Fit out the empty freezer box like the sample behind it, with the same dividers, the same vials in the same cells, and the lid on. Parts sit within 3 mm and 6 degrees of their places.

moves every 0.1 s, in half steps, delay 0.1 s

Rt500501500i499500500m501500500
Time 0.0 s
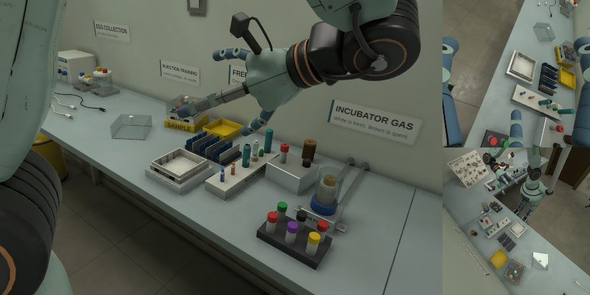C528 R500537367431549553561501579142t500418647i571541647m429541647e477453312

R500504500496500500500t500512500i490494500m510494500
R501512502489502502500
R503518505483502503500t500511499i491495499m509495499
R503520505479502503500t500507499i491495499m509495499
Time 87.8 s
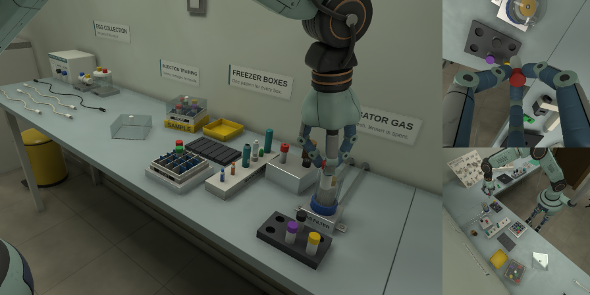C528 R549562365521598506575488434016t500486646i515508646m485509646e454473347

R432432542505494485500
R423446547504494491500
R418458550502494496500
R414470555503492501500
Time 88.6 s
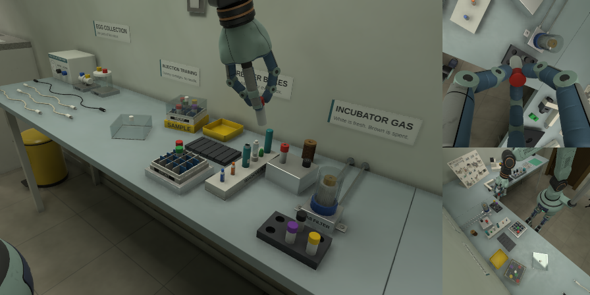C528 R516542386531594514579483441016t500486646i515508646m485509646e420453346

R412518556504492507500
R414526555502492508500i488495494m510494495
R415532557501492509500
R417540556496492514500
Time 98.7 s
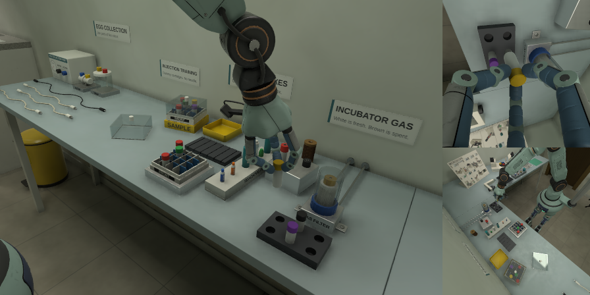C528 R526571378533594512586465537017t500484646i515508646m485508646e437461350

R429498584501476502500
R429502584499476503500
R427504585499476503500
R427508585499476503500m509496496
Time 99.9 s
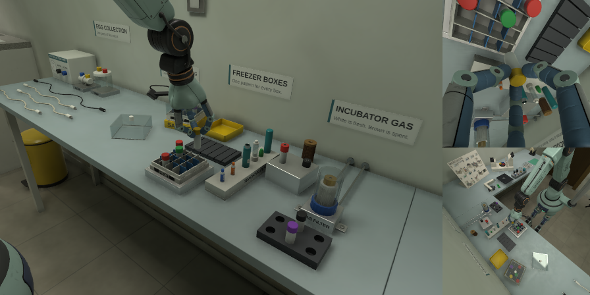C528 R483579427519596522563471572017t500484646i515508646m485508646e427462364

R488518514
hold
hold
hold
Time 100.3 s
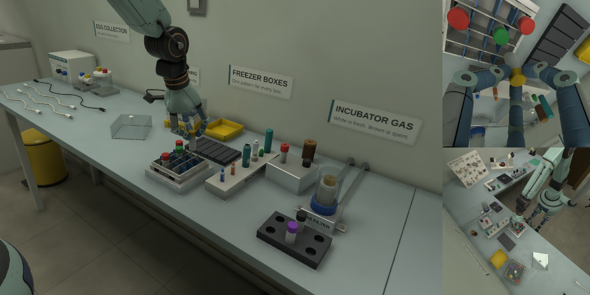C528 R481582430518596522562471572017t500484646i515508646m485508646e427463367

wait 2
R501510502498500501500
R501522502
R501526502498500501500
R500526500
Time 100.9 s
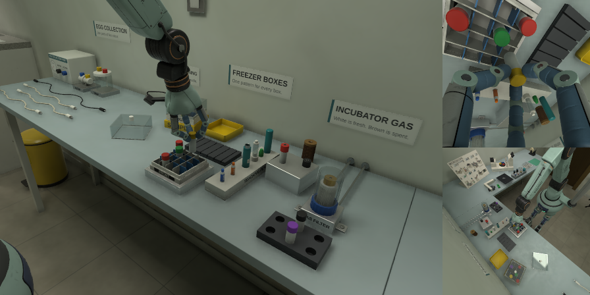C528 R481585430518596522563472573017t500484646i515508646m485508646e428464368

R500528500
R500530500
R500530500
R500526500
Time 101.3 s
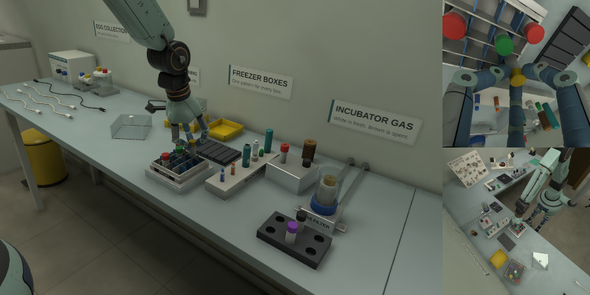C528 R481591430518596521563472573017t500484646i515508646m485508646e431467371

R500520500
R500512500
R500506500
hold
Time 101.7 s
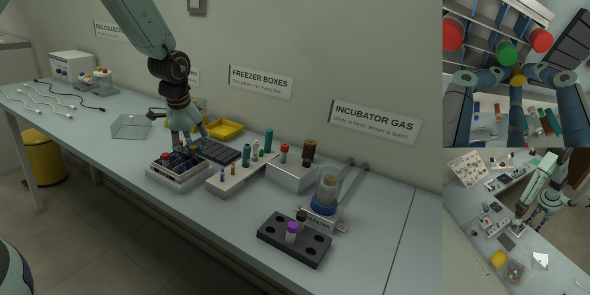C528 R481595430518596521563472573017t500484646i515508646m485508646e433469373

hold
Rt500504498i495497497m505498498
Rt500499500i499500500m501500500
Rt500498500i502501500m498501500
Rt500496500i504502500m496502500
hold
Rt500497500m498501500
Rt500498500
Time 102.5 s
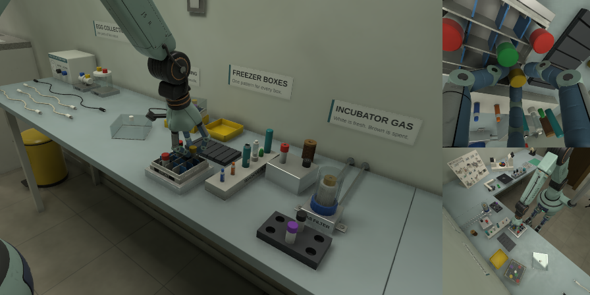C528 R481595430518596521563472573024t500480646i518510646m482510646e433469373

Rt500498500i501501500
Rm499501500
Rm499501501
R500488500
R500470500
R506456490499500498500
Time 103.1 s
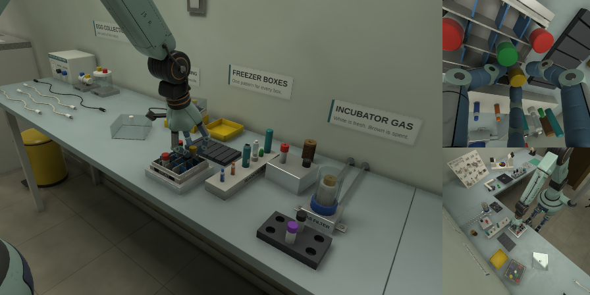C528 R481594430518596521563472573029t500478646i520511646m480511647e432468372

R519448473
R538454450500498496500
R555466431499494491500
R564478419497494488500
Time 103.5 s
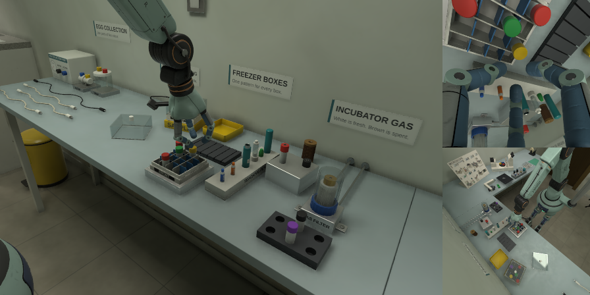C528 R485584425520596521562471573029t500478646i520511646m480511647e429464366

R566486415495494487500
R567492412494492490500
R566496415492492491500
R568498414490494492500
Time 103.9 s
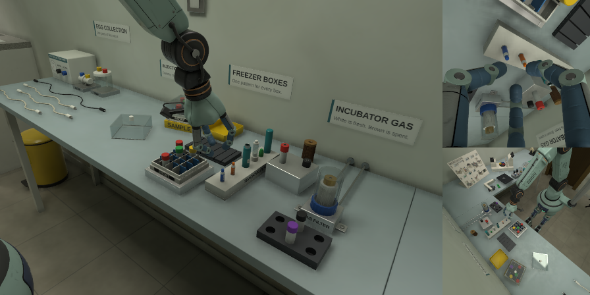C528 R500581406526594520555468577029t500478646i520511646m480511647e431461358

R567500417489494493500
R569504416490494494500
R569508413489492497500
R568510414487492498500
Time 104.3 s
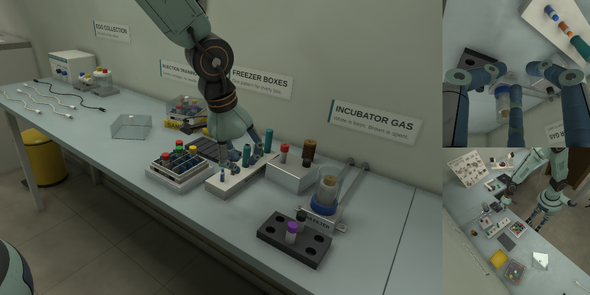C528 R515581388530594516549471582029t500478646i520511646m480511647e437462354

R568512414486494499500
R566516419487494501500
R559520426489496502500
R547524442494498501500
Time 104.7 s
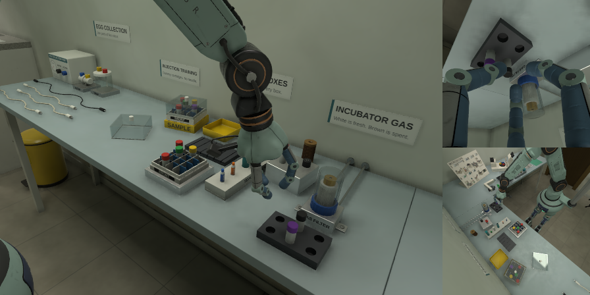C528 R530584369529595509544478587029t500478646i520511646m480511647e446467350

R532526460
R517522478
hold
R499502498
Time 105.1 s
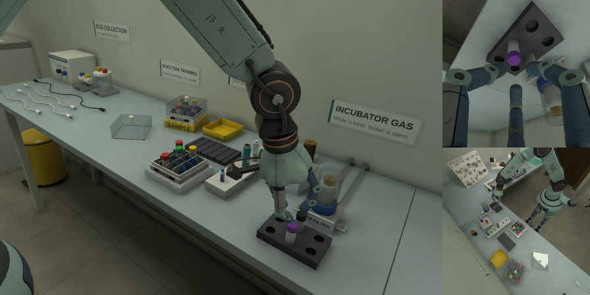C528 R537589360528596507543481588029t500478646i520511646m480511647e453472347

hold
R500500500
R505510501
R511528503
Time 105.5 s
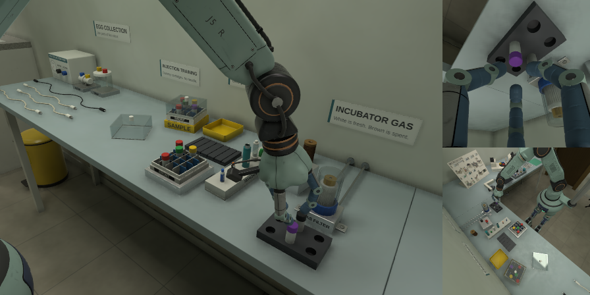C528 R537589360529596506544481588029t500478646i520511646m480511647e453472347

R511538503
R508536502
R501530502
R500526500499498498500
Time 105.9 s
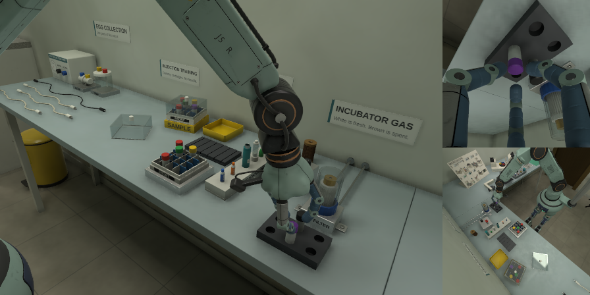C528 R539596360528596506544481588029t500478646i520511646m480511647e458476348

R499520498
R500510500500500500500
hold
hold
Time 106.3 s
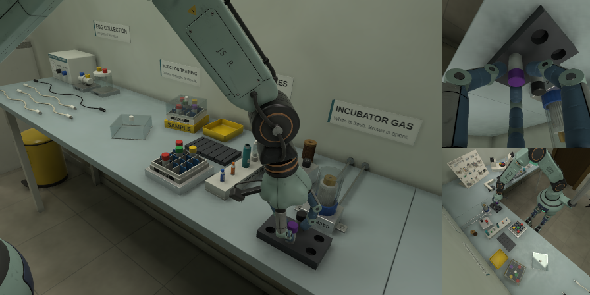C528 R539600360529596506543481588029t500478646i520511646m480511647e460478348

hold
Rt500504501i497498501m505498500
hold
Rt500505500i496498500m505497500
Rt500506500i495497500m505497500
Rt500506500i495497500m505497500
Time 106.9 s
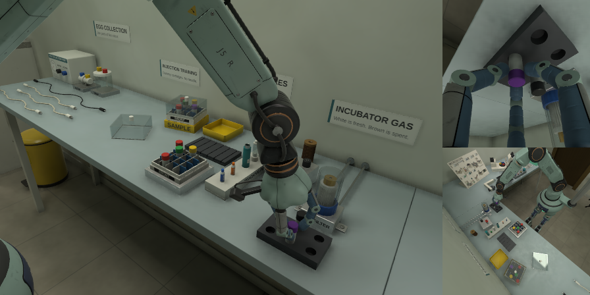C528 R539600360529596506543481588021t500482647i517510647m484509647e460478348

Rt500502499i498499499m502498499
Rt500504497i494496496m507496496
Rt500508495i489494493m511494493
R500490500t500509495i488493493m511493493
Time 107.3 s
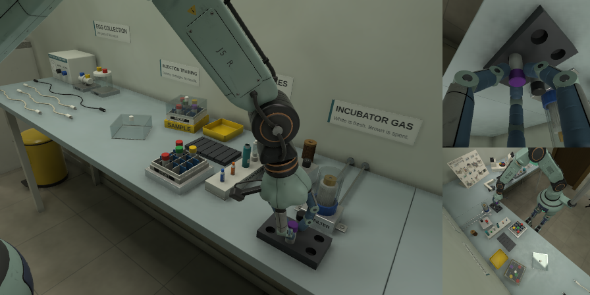C528 R539600360529596506543481588018t500483647i516509647m485508647e460478348

R500470500m510494494
R500450500m510494495
R500436500i489494495
R492424507500494500500
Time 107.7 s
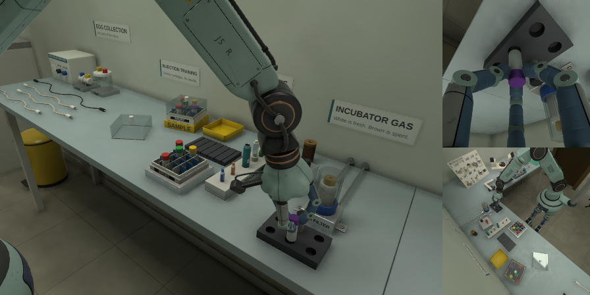C528 R539594360529596506543481588017t500484646i515508646m487508646e457475348

R481412516499486498500
R464416530497478495500
R448428549496470493500
R432450563494464494500
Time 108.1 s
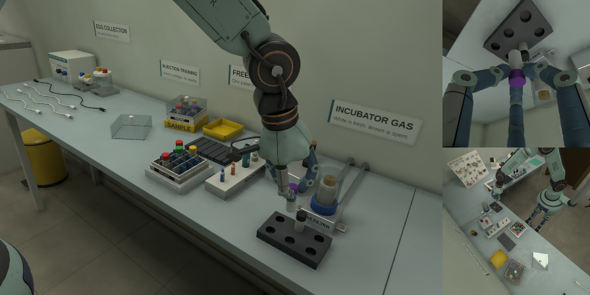C528 R535576364530595508534481592017t500484646i515509647m487508646e446466347

R427468569494462494500
R423482571494462497500
R420492573495462499500
R419502575496462500500
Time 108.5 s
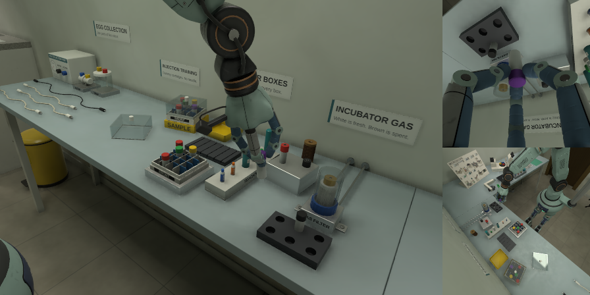C528 R519568378532594512507485599017t500484646i515509647m487508646e432458349

R419508575496462500500
R422516573495462503500
R424520572498460504500
R428524568501462509500
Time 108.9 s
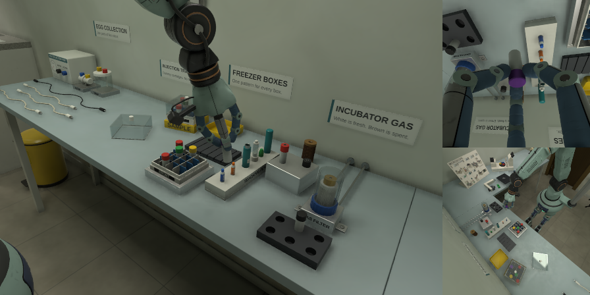C528 R502570394528595517479489597017t500484646i515509647m487508646e424456351

R432526563503464512500
R438532560505468513500
R443536557507474512500
R451538547505480509500
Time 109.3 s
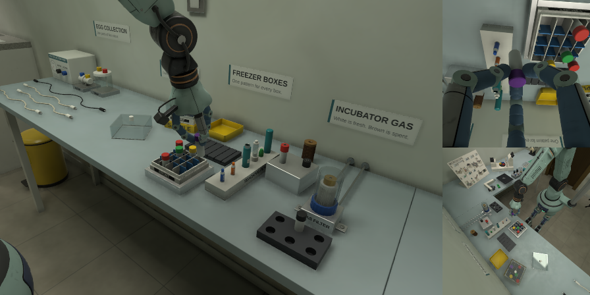C528 R486575408516596524455486588017t500484646i515509647m487508646e424457355

R467536531503490505500
R482528517
R492512507
hold
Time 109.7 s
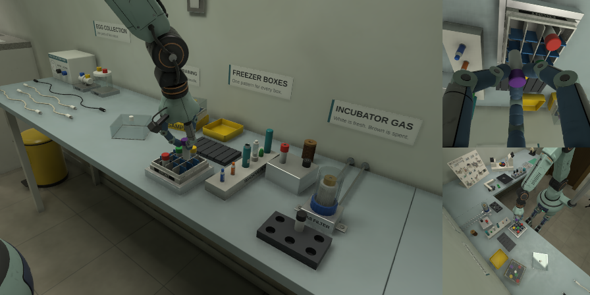C528 R478583416510596527447482583017t500484646i515509647m487508646e426460360

hold
hold
R502500499
R502502499501498502500
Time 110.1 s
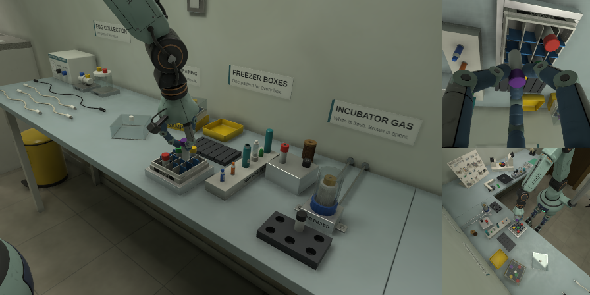C528 R478583416510596527447481583017t500484646i515509647m487508646e426460360

R506510499497488506500
R509520499495478512500
R507528500496482509500
R502528499
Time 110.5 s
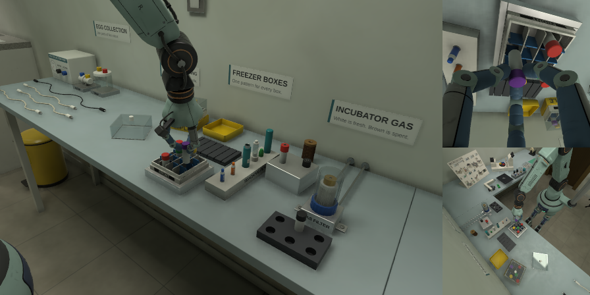C528 R479586416502596526440480578017t500484646i515509647m487508646e430462361

R499528498
R499530498i489493494m509494496
R500528500
R500526500
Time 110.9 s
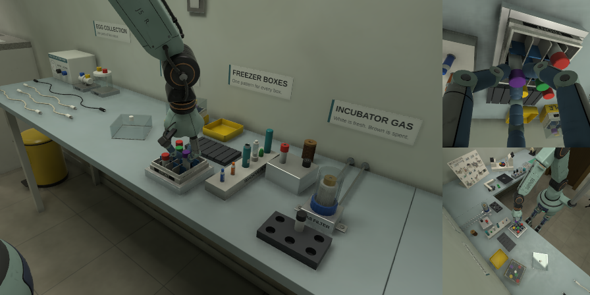C528 R479592416501597526439480577017t500484646i515508646m486508646e434465364

R498520501
R501512502
R500506500
R500504500
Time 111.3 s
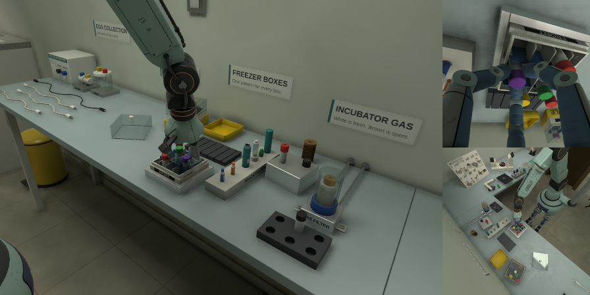C528 R479596416501597526439480577016t500484646i515509646m486508646e436467366

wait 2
Rt500506498i492495496m507495496
Rt500502499i497498499m503498499
R500502500t500499500i501500500m499501500
Rt500497500i503501500m497502500
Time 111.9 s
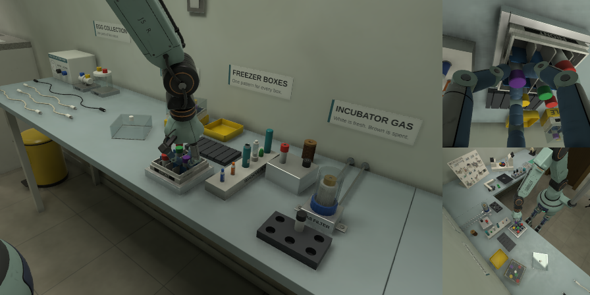C528 R479596416501597526439480577018t500483646i516509646m486508647e436467366

Rt500495500i504502500m496502500
Rt500496500
Ri502501500m497502500
hold
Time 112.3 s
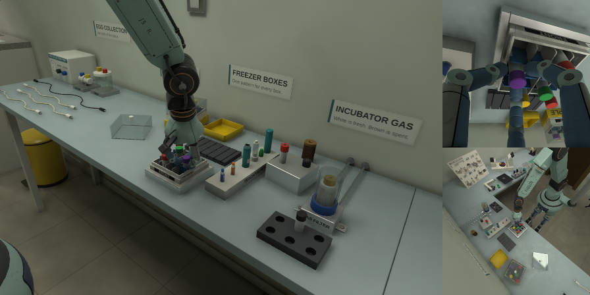C528 R479596416501597526439480577026t500479646i519511646m482510647e436467366

hold
hold
R500496500
R500480500
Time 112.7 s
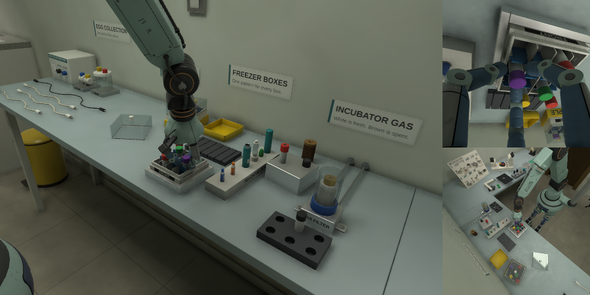C528 R479596416501597526439480577028t500478646i519511646m481511647e436467366

R499462503
R487450517499502498500t500499500
R471448538499502494500
R455458561499502487500
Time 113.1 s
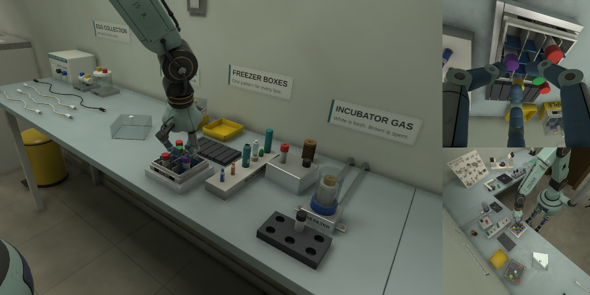C528 R477588418502597526440481578028t500478646i519511646m481511647e432464364

R440470579499504482500
R435482587503504485500
R434486590509504488500
R435492587509504495500
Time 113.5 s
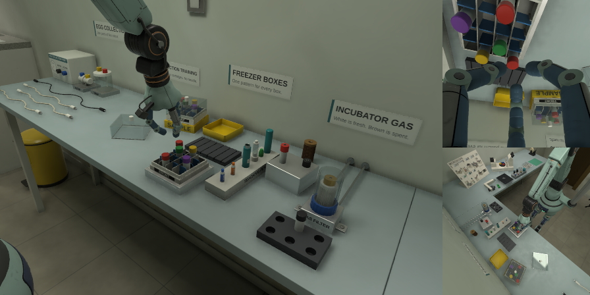C528 R465582435514596526440487579028t500477646i519511646m481511647e422461366

R434494590509504499500
R434498590507502505500
R435502587507502508500
R436502589505502509500
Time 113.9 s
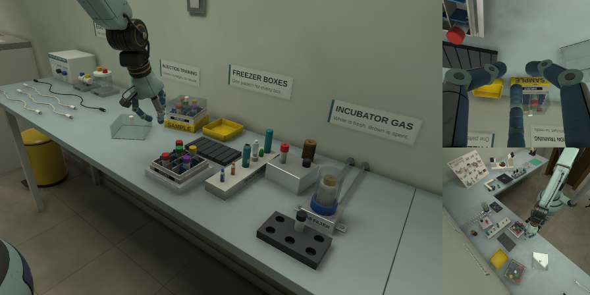C528 R450581455514594531442483579028t500477646i519511646m481511647e418463373

R436504589502502508500
R436506589494502510500
R439508589484502512500
R443510585473502513500
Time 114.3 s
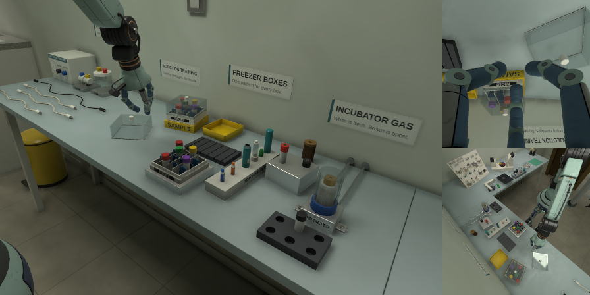C528 R436582474509596528444481581028t500477646i519511646m481511647e415470384

R451512578468502512500
R452516572468502509500
R457518565475502505500
R465522551484500505500
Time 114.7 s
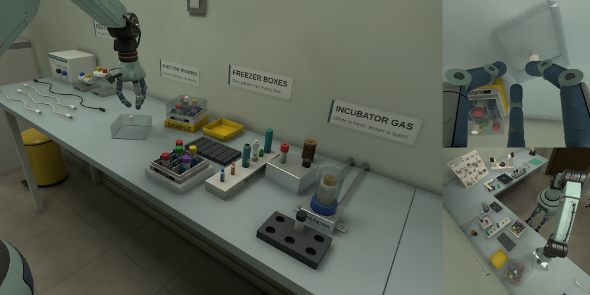C528 R425585489501600505447497584028t500477646i519511646m481511647e413488403

R478524534
R490514515500500500500
R498504504
hold
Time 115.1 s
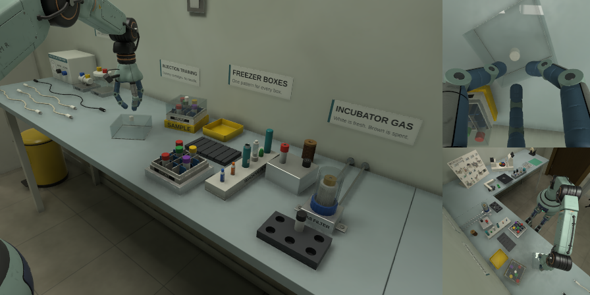C528 R420589495500600500447500585028t500477646i519511646m481511647e410503412

hold
hold
R499508494
R496518489
R496522486
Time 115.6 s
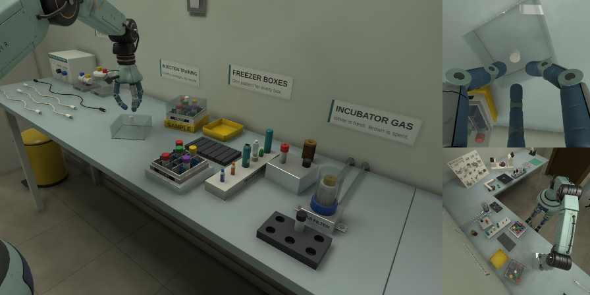C528 R420590494500600500447500585028t500477646i519511646m481511647e410502411

R496522486
R498522492
R499522498
R500522500
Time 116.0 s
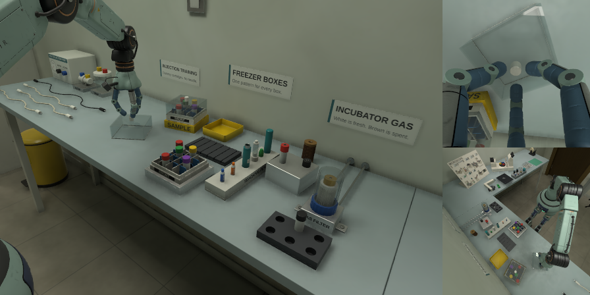C528 R419595492500600500447500585028t500477646i519511646m481511647e410501411

R500520500
R500512500
hold
hold
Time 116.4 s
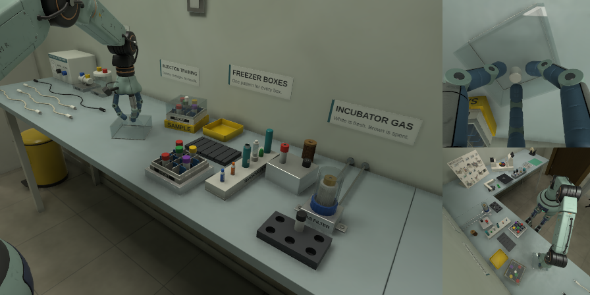C528 R419598492500600500447500585028t500477646i519511646m481511647e410503412

R500500500t500504500i496498500m504497500
hold
Rt500504500i496498500m504497500
Rt500504500i496498500m505498500
Rt500504500i496498500m505498500
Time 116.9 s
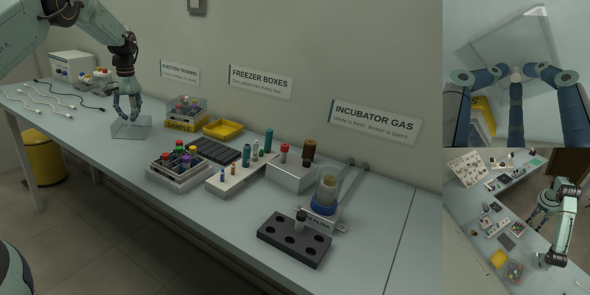C528 R419598492500600500447500585020t500482646i516509647m485509647e410503412

Rt500504500i496498500m505498500
Rt500504500i496498500m505497500
Rt500501500i499499499m501499499
Rt500507496i489494494m511493493
Rt500515491i480488486m520488485
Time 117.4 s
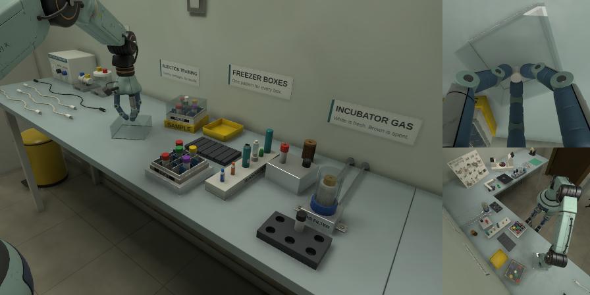C528 R419598492500600500447500585013t500485647i513507647m488507647e410503412

R500498500t500520488i474485481m526485480
R500480500m525486482
R503460498503502501500i476486482m524486482
R511442484509504499500
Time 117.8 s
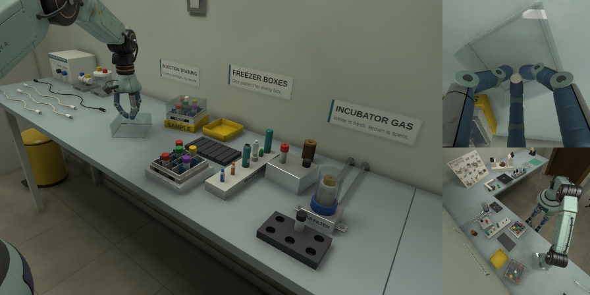C528 R419596492500600501447500585009t500486645i511506646m490506646e410502411

R521434469517508497500
R529440458526512496500
R533452450530514496500
R542460441531516493500
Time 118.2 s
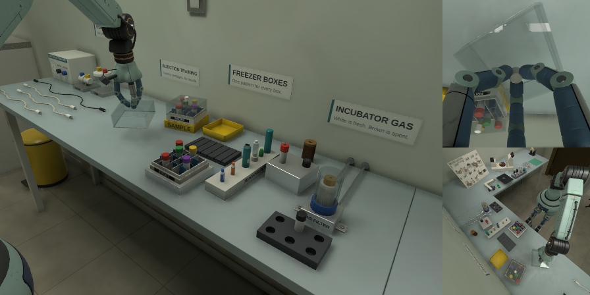C528 R424583486503599516453487587009t500486645i511506646m490506646e412485401

R549464434529518494500
R555466424521522497500
R560470421511524498500
R564474416504524500500
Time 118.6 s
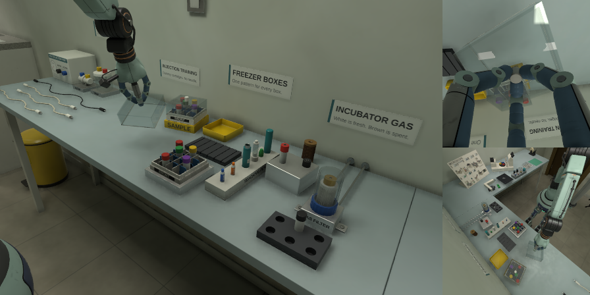C528 R436575471510594533465472589009t500486645i511506646m490506646e414468383

R566480415499524503500
R569484416495524503500
R567488417491524505500
R565490420486522508500
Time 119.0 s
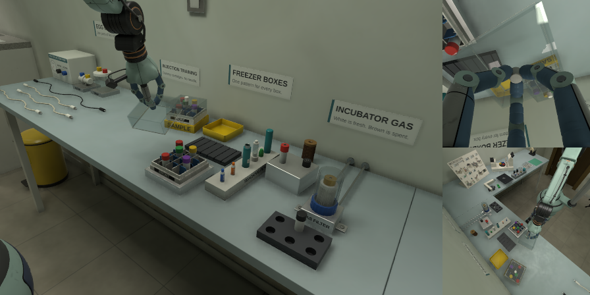C528 R451571453514594531482472594009t500486645i511506646m490506646e416461370

R563494426479522512500
R558498433472520516500
R552502439471518517500m523485483
R552506442473514518500
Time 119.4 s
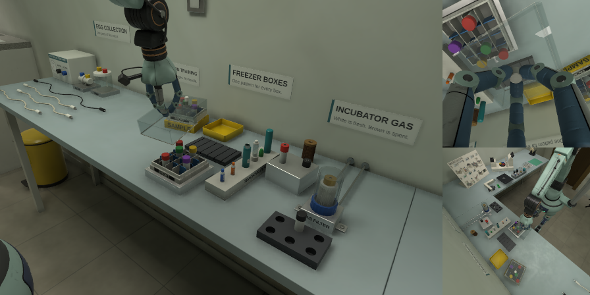C528 R464570437507599514499486599009t500486645i511506646m490506646e420460366

R550512443479510515500
R538518454487506510500
R524522470493504504500
R511516487
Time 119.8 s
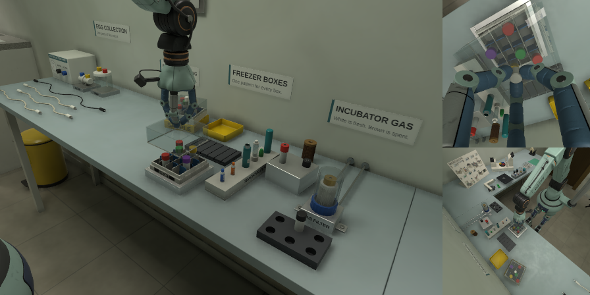C528 R473573426498600501507499600009t500486645i511506646m490506646e426463368

hold
hold
hold
R497510502498502497500
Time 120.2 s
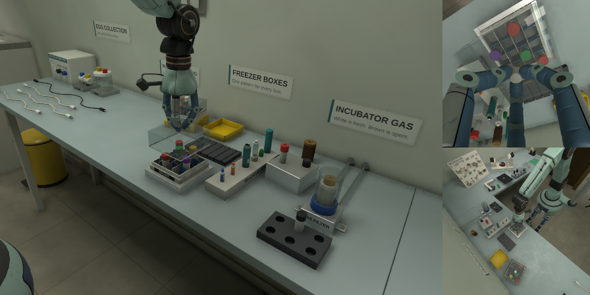C528 R473575425498600500507500600009t500486645i511506646m490506646e428464368

R495522503495504496500
R495532503495504496500
R498534501
R500532500
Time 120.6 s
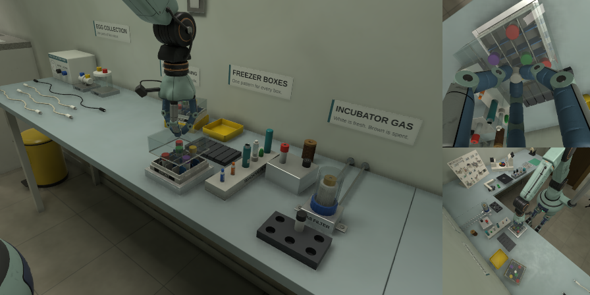C528 R473580425501600498510502600009t500486645i511506646m490506646e428466370

R500526500
R500520500
R500516500
R500516500
